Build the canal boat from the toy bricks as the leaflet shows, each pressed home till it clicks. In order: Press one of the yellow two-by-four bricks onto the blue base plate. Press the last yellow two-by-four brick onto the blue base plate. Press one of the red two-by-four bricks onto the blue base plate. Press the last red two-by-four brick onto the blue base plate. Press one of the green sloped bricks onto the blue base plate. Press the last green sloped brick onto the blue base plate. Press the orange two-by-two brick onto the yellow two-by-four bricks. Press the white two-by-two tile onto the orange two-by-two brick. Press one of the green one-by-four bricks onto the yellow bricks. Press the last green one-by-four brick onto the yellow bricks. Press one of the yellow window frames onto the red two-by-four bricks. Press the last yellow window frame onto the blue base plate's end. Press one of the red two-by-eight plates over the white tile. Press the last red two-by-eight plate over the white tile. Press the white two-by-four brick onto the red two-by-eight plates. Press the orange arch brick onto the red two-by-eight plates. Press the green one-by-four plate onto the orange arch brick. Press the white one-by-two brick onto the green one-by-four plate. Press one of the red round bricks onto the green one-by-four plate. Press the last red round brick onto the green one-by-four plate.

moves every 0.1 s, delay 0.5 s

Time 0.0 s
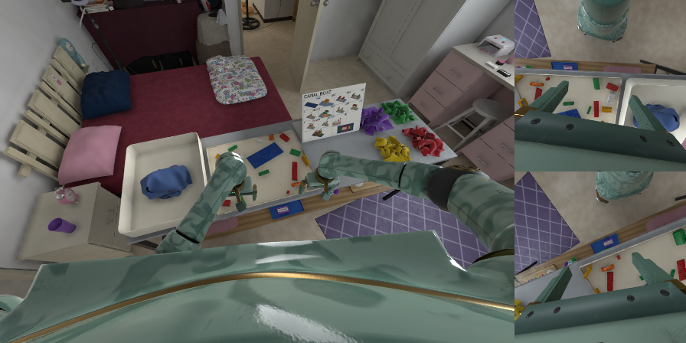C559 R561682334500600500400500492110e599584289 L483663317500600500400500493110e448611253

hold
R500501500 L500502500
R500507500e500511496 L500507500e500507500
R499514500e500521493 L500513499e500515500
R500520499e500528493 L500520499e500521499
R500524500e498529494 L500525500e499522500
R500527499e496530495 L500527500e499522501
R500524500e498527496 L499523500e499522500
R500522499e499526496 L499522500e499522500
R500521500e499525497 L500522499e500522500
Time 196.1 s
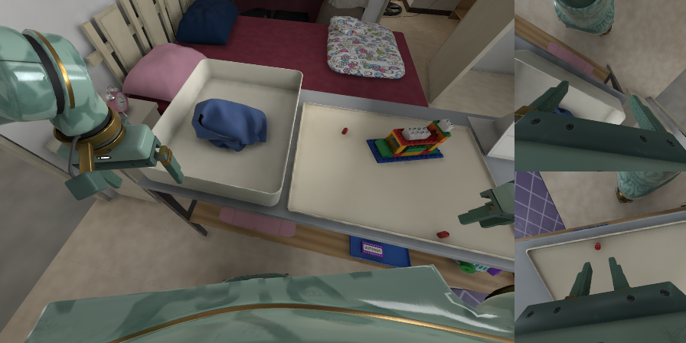C559 R620607278500600500402500519032e626568209 L447583294500600500400500493110e378540275

hold
hold
hold
hold
R502509500
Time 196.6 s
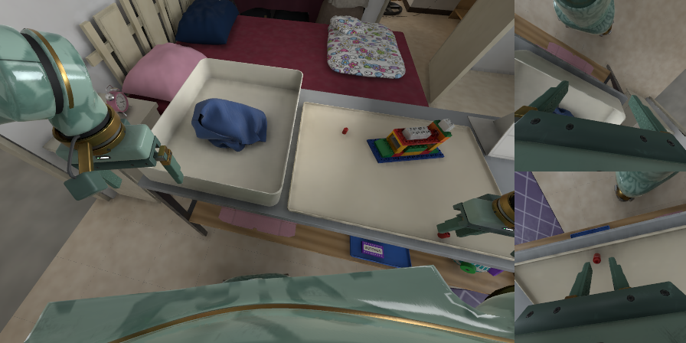C559 R620619277500600500403500523032e618580206 L447583294500600500400500493110e378540275

R504517500
R503515499
R502507500
R500502500
hold
R500500499
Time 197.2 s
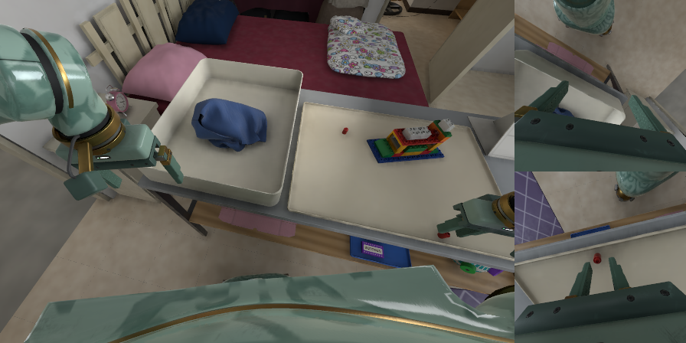C559 R620620277500600500403500523032e617581206 L447583294500600500400500493110e378540275

R500500499500500500476
hold
hold
hold
hold
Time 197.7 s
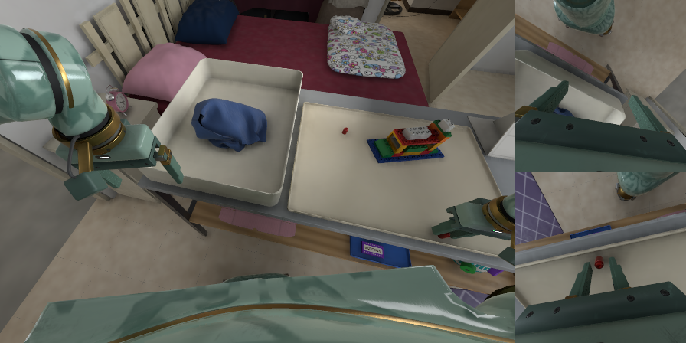C559 R621625277500600500403500523032e614584206 L447583294500600500400500493110e378540275

hold
R500485500500499500500e508490501
R501468501500498500500e519477502
R501455502500497500500e528464504
R501450504500496500500e530458508
R502448510499495500500e530457515
R503450516499495500500
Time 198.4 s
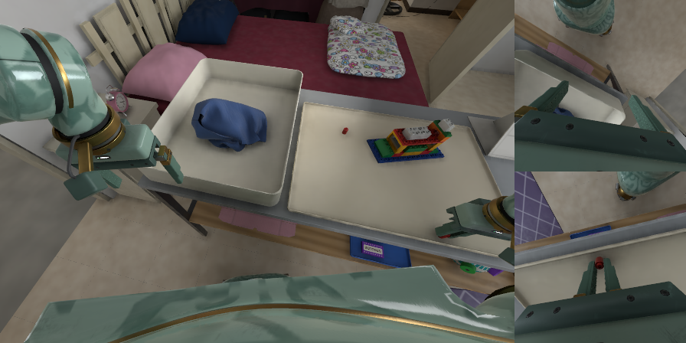C559 R621625277500600500403500523015e614584206 L447583294500600500400500493110e378540275

R506461528500495501500
R508473540500495501500
R510485549500495500500
R511495552501496499500
R512499553501496499500
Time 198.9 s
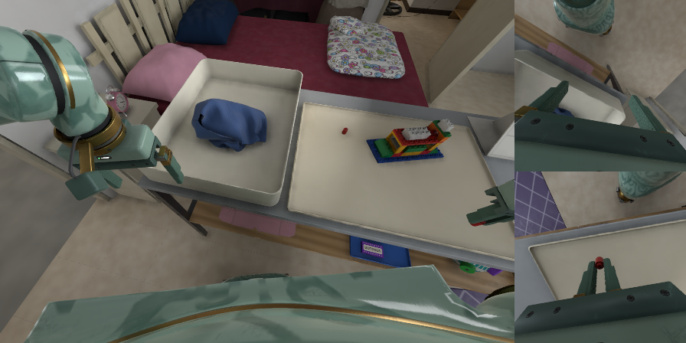C559 R622600280501600500401501516015e627567210 L447583294500600500400500493110e378540275

R512499553501495500500
R513499553501495500500
R513499553502495499500
R514499553502496499500
R513499553502496499500
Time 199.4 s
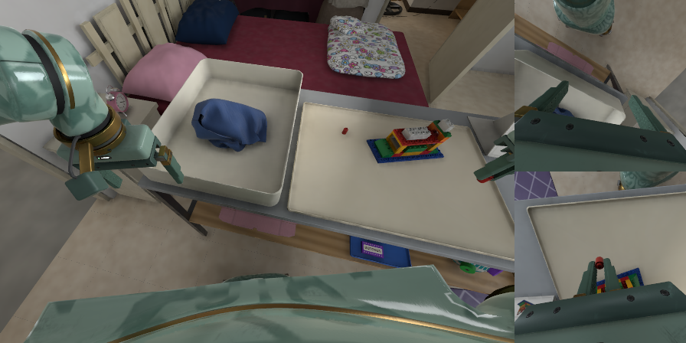C559 R626591303500600499400500508015e637551231 L447583294500600500400500493110e378540275

R513500553501495499500
R512500551501495499500
R511501546501496500500
R509504537502496500500
R506509524
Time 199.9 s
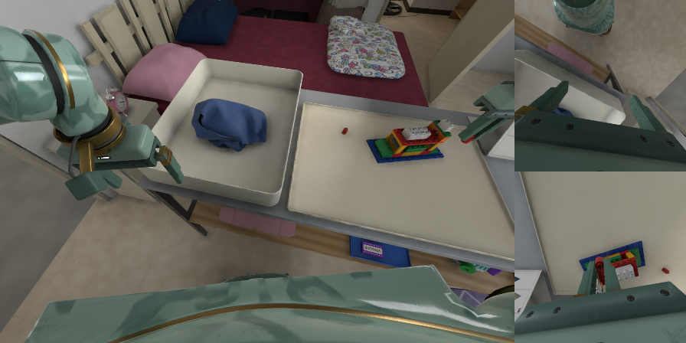C559 R633590333500600499400500499015e633525262 L447583294500600500400500493110e378540275

R504511513501498499500
R503507505
hold
hold
hold
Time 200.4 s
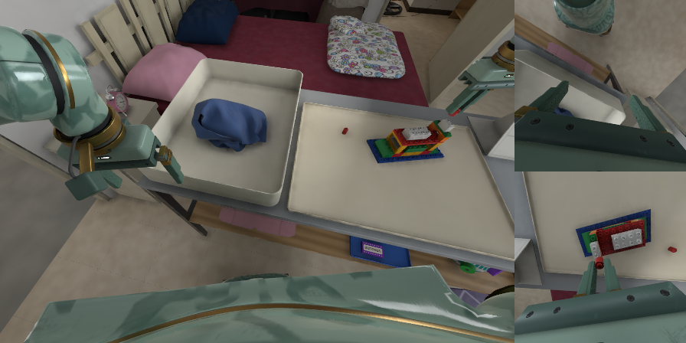C559 R637591354499600500400499492015e621522283 L447583294500600500400500493110e378540275

R500500499
hold
hold
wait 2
R500501500
R500504499
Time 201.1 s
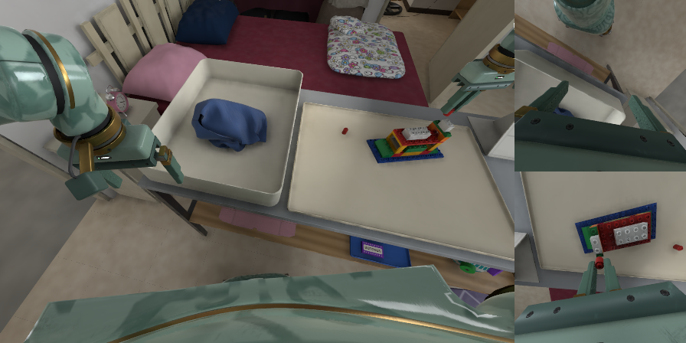C559 R638594356500600500400500490015e618525288 L447583294500600500400500493110e378540275

R500511499
R501516499
R501513499
R500506500
R499502500
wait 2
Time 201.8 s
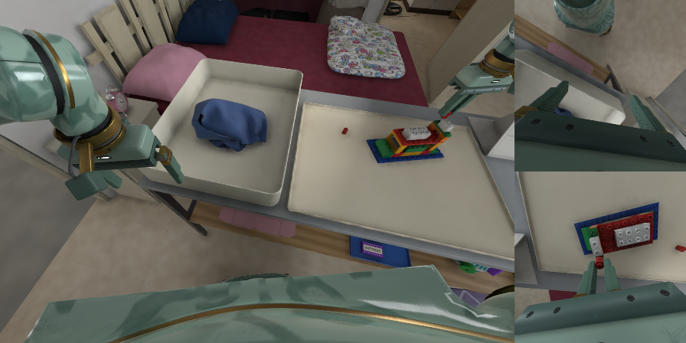C559 R638597356500600500400500490015e618526288 L447583294500600500400500493110e378540275

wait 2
R500501499
hold
R500504499
R500506499
R500508500
R500509500
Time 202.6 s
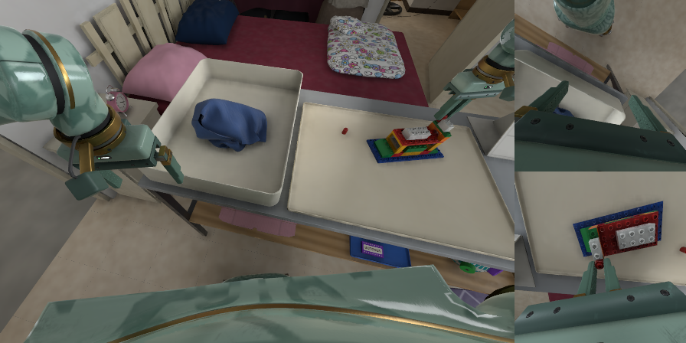C559 R638600356500600500400500490015e617528289 L447583294500600500400500493110e378540275

R500510499
R500509499
R500504499
R500500499
R500499499
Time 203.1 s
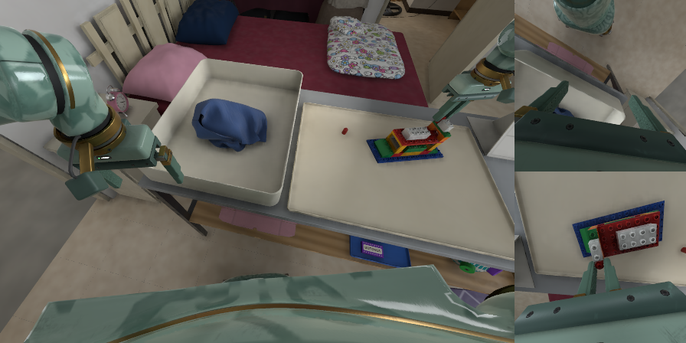C559 R638601356500600500400500491015e618529290 L447583294500600501400500493110e378540275

hold
hold
R499499500500500500510
hold
hold
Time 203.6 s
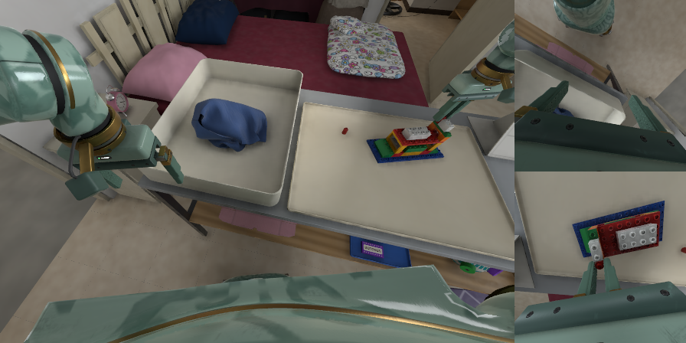C559 R638601356500600500400500490015e618528288 L447583294500600500400500493110e378540275

R500499499
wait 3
R500490500
R500480500
R500475499
R500477499
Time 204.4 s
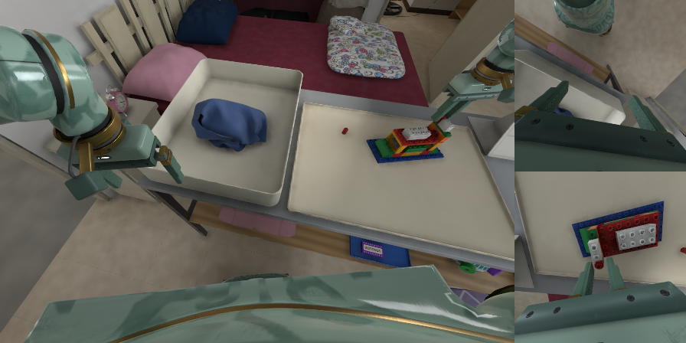C559 R638601356500600500400500490025e618528288 L447583294500600500400500493110e378540275

R500486499
hold
hold
hold
hold
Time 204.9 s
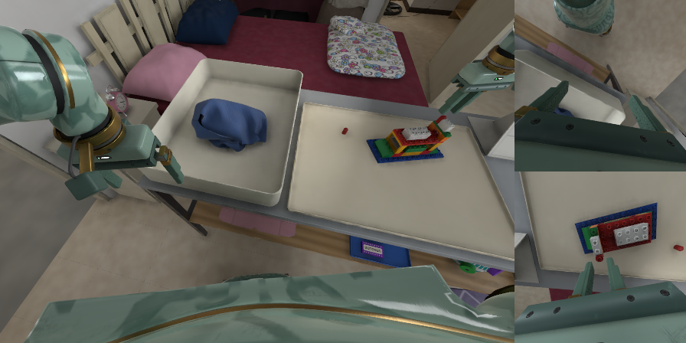C559 R638592356500600500400500490025e618524287 L447583294500600500400500493110e378540275

B500501500
B503507500
B507516500
B510521500
B508517501
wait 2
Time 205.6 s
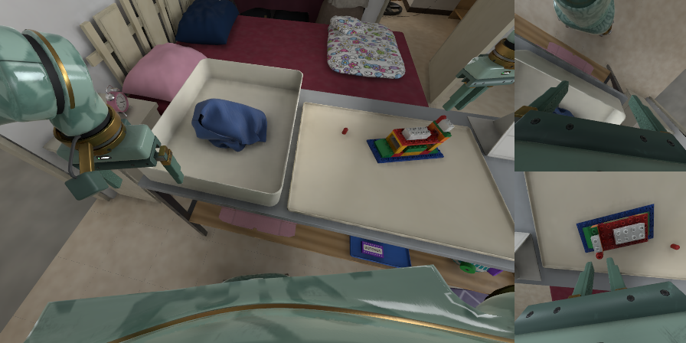C559 R638591356500600500400500490025e618523287 L447583294500600500400500493110e378540275

hold
hold
hold
R500499500
hold
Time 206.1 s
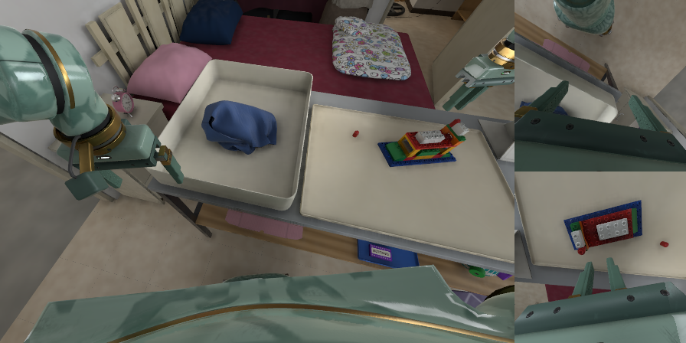C559 R638591355500600500400500490025e619523287 L447583294500600500400500493110e379540274

hold
hold
R487505501500500500507
R473510502500501500500
R461515503
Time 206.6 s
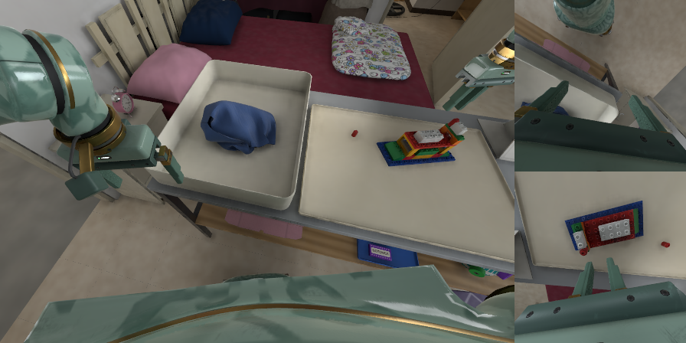C559 R638591356500600500400500490025e618524287 L447583294500600500400500493110e378540275

R455517504500502500500
R452519505500502500500
R452519505
R452519505500502500500
R452519504
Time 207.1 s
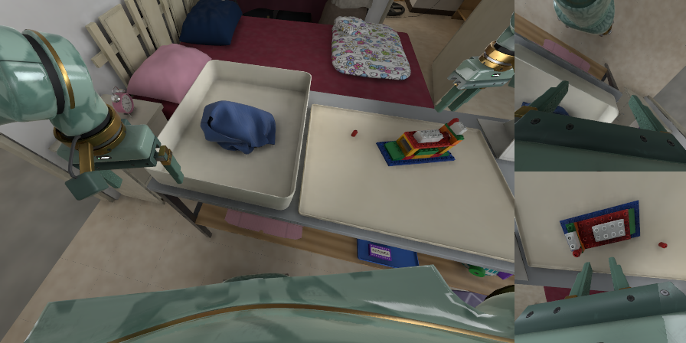C559 R633593356500600500400500491032e618523287 L447583294500600500400500493110e378540275

R453519504500502501500
R456520505
R466522504501501501500
R476523502501501500500
R487521500
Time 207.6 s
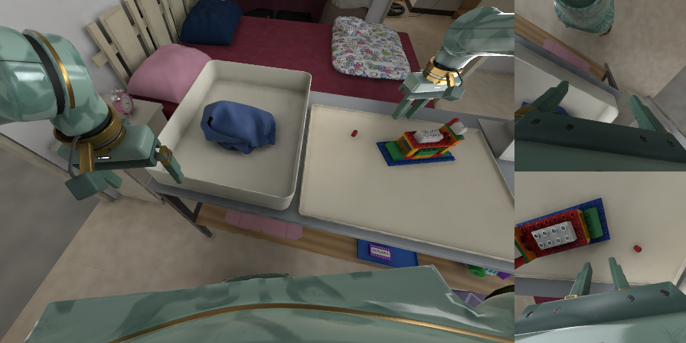C559 R608603359501600500400501494032e613522292 L447583294500600500400500493110e378540275

R494516500
R498508500
R500503500
hold
hold
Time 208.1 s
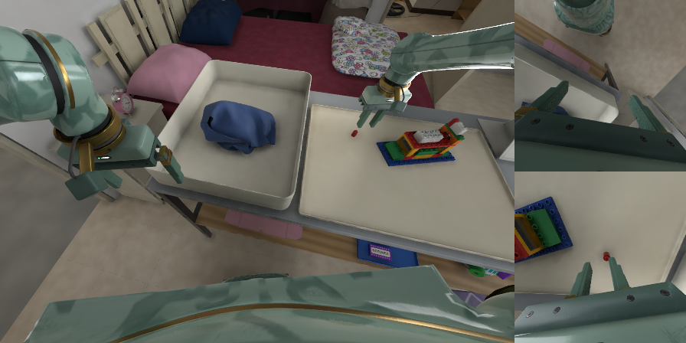C559 R589615361500600500400500497032e604525300 L447583294500600500400500493110e378540275

hold
hold
hold
R501499499
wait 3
R499508500
R498516500e490505507
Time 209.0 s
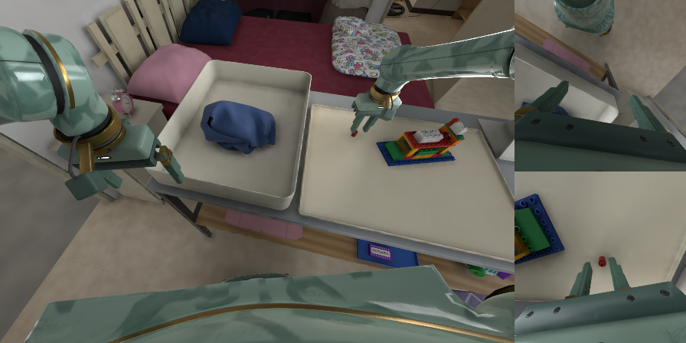C559 R587619362500600500400500497032e602527301 L447583294500600500400500493110e378540275

R499515500e487501508
R500507501e491499505
R500502500e496499502
hold
hold
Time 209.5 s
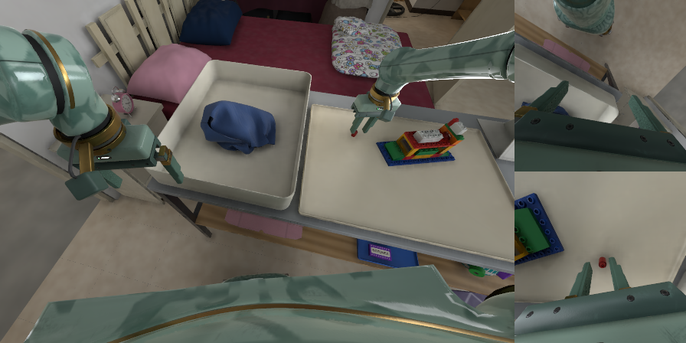C559 R587622362500600500400500497032e602528302 L447583294500600500400500493110e378540275

R500499500500501500477
hold
R500500499500500500500
R500500499
hold
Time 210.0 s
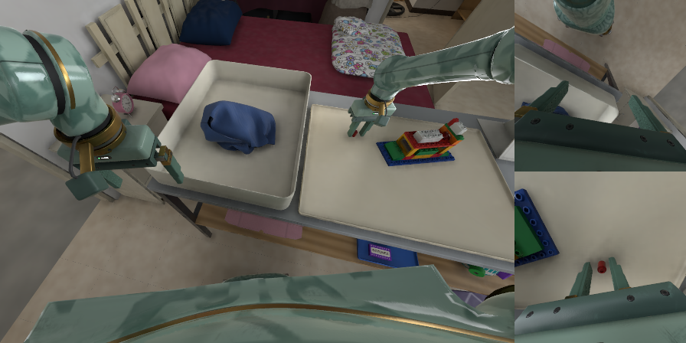C559 R587625362500600500400500497032e598528304 L447583294500600500400500493110e378540275

hold
R500485499e508495495
R501470499e512487492
R502457499500499500500
R504451498
R508448497499499500500
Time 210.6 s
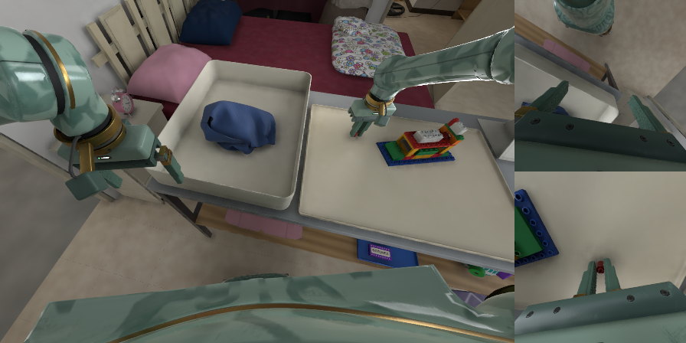C559 R587625362500600500400500497015e598528304 L447583294500600500400500493110e378540275

R513450494499499500500
R524459491
R534469487500499500500
R543483483500498500500
R547493481
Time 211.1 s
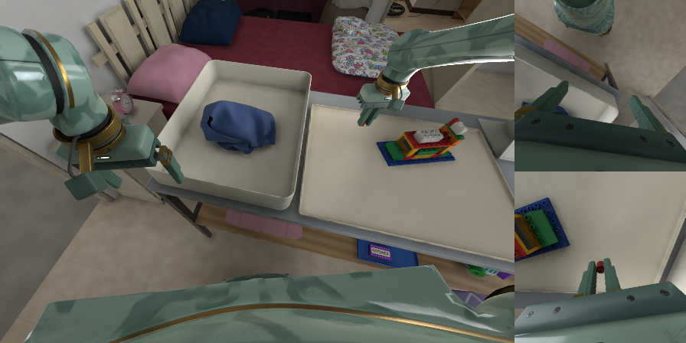C559 R588609362500600501400500497015e603520299 L447583294500600500400500493110e378540275

R549499481499499500500
R549500482499499500500
R549500481
R549499481500499499500
R548499481
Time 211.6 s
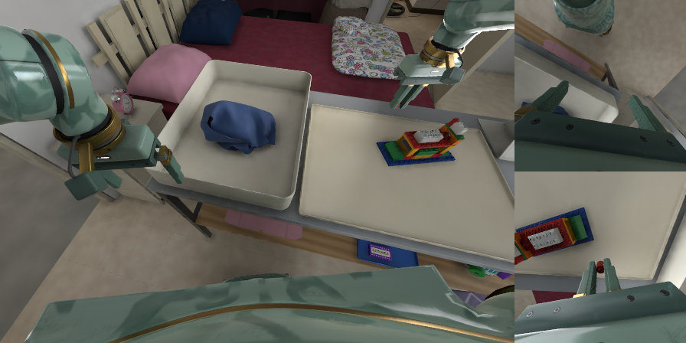C559 R604590355500600501400500494015e616512286 L447583294500600500400500493110e378540275

R546500482500499500500
R540502484
R532504488
R521508492500499499500
R511510496
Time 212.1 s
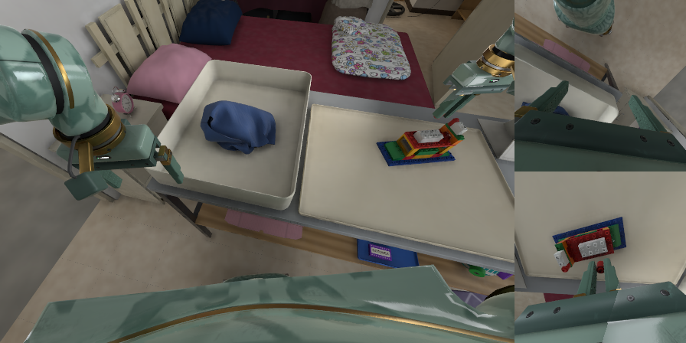C559 R627590346500600500400500492015e624515277 L447583294500600500400500493110e378540275

R504507498
hold
hold
R500499500
hold
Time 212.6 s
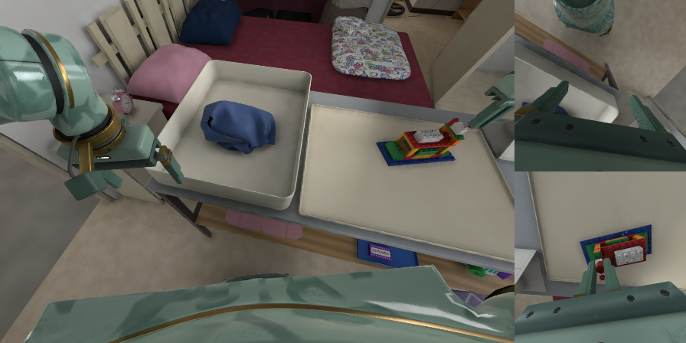C559 R646592339500600500400500491015e629520271 L447583294500600500400500493110e378540275

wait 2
R500501499
R499504499
R499511500
R500516500
R500513500
R500506500
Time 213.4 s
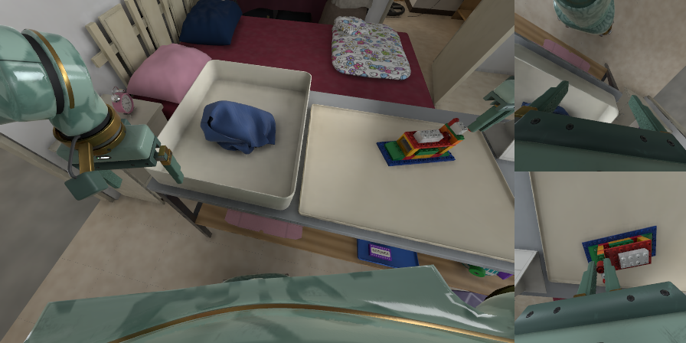C559 R647594339500600500400500490015e629521271 L447583294500600500400500493110e378540275

hold
hold
hold
hold
hold
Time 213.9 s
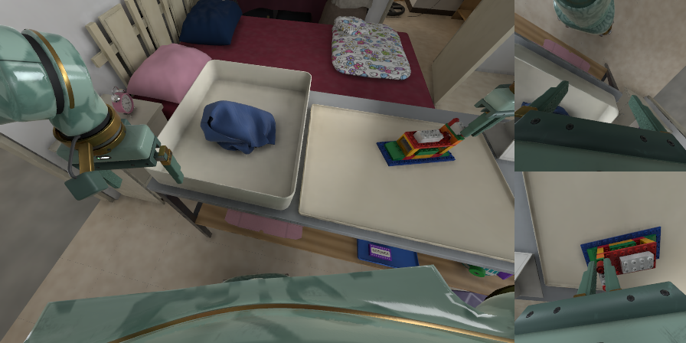C559 R647600339500600500400500490015e628523272 L447583294500600500400500493110e378540275

R500499499
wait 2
R499501501
R499503501
R500505500
R500508499
R500509499
hold
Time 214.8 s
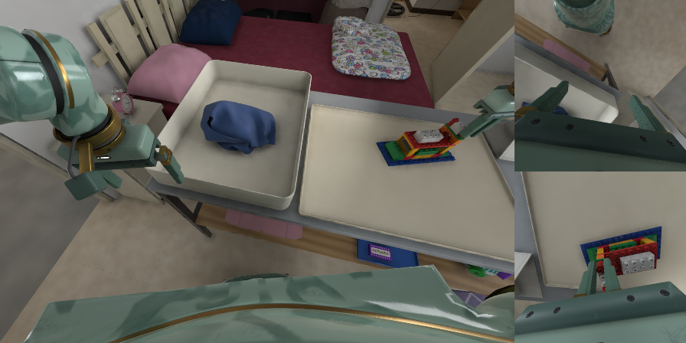C559 R647600339500600500400500490015e628523272 L447583294500600500400500493110e378540275

hold
R500503499
R500499499
R500498499
hold
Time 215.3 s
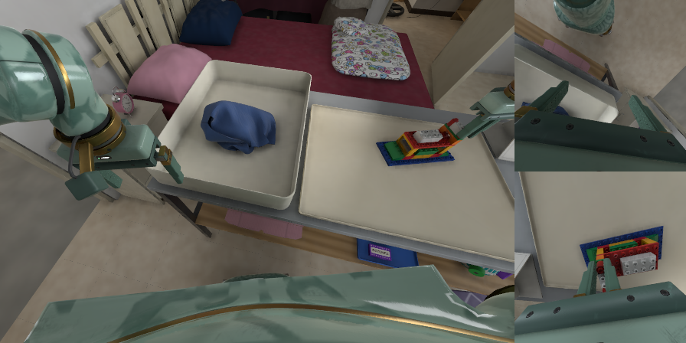C559 R647601339500600501400501491015e629524273 L447583294500600501400500493110e378540275

R500498500
R500498500
hold
hold
R500499499500500500510
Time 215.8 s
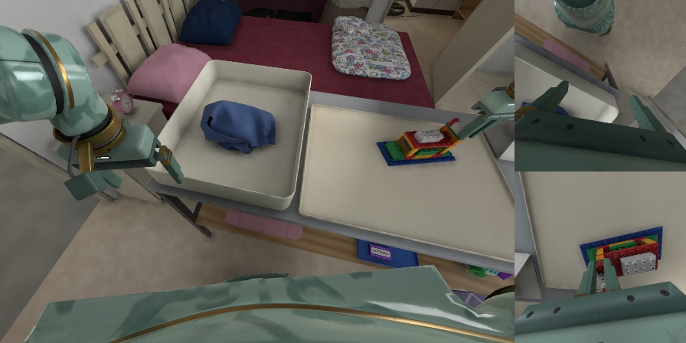C559 R647601339500600500400500490015e628523272 L447583294500600500400500493110e378540275

hold
hold
hold
R500487500
R499473500
R496460497
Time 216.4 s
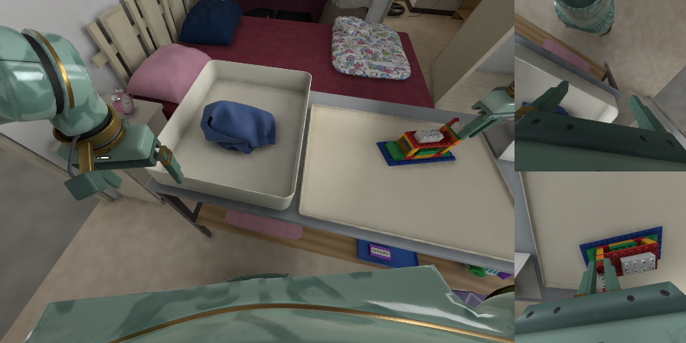C559 R647601339500600500400500491024e628523272 L447583294500600500400500493110e378540275

R491457493500500500540e506490484
R481464486500500500540
R471474479499500500540
R465486474499500500523
R464495474
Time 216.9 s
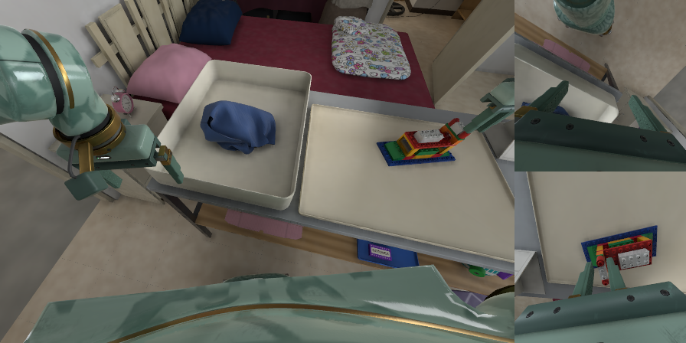C559 R647593339500600500400500490025e628521271 L447583294500600500400500493110e378540275

R467500476
R472501480
R479500485
R485500489
R492500494
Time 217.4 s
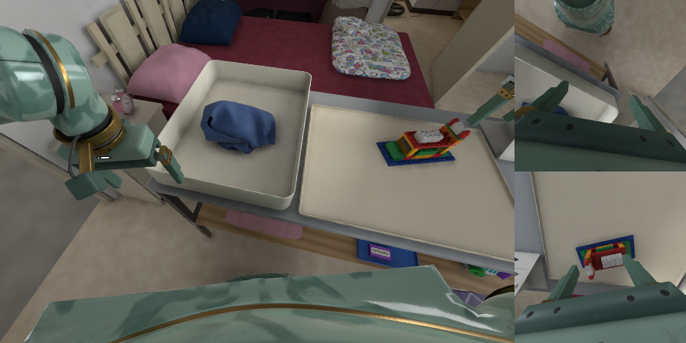C559 R634579330501600500400501490080e633520259 L447583294500600500400500493110e378540275

R497500497
hold
hold
hold
hold
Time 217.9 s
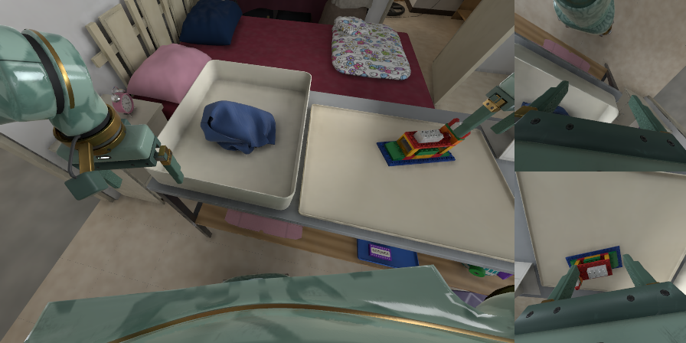C559 R623579322501600500400501491080e637528251 L447583294500600500400500493110e378540275

hold
R500500499
hold
hold
hold
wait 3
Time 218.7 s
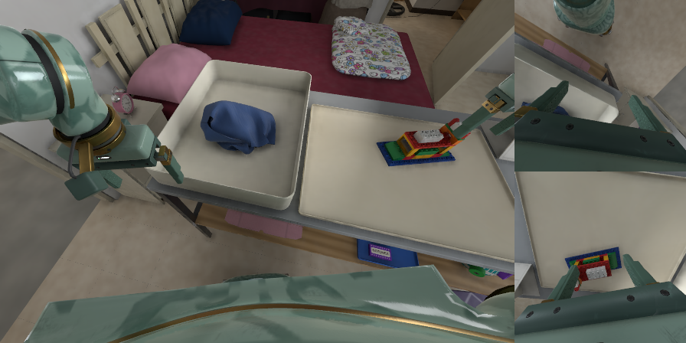C559 R623579321500600500400500490080e637528251 L447583294500600500400500493110e378540275

hold
hold
hold
hold
hold
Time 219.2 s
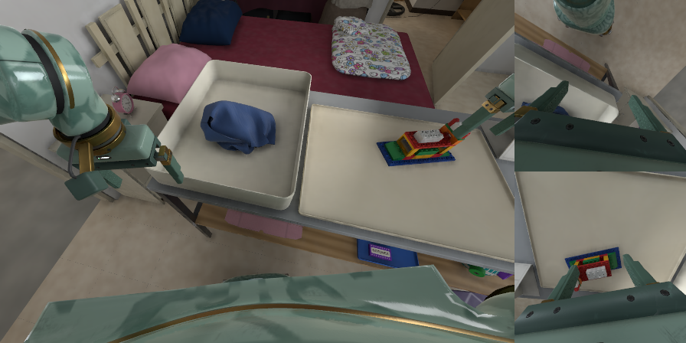C559 R623579321500600500400500490080e637529251 L447583294500600500400500493110e378540275

hold
hold
hold
hold
hold
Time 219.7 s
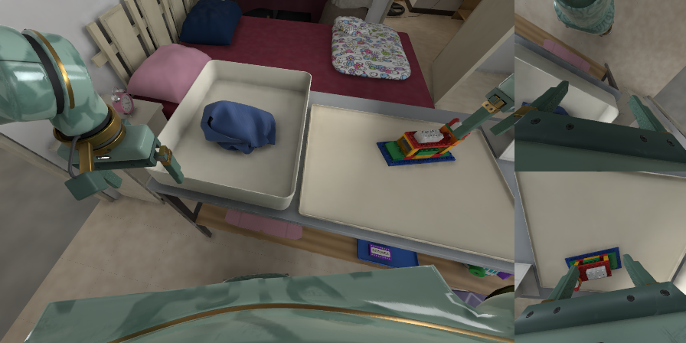C559 R623579321500600500400500490080e637529251 L447583294500600500400500493110e378540275

done
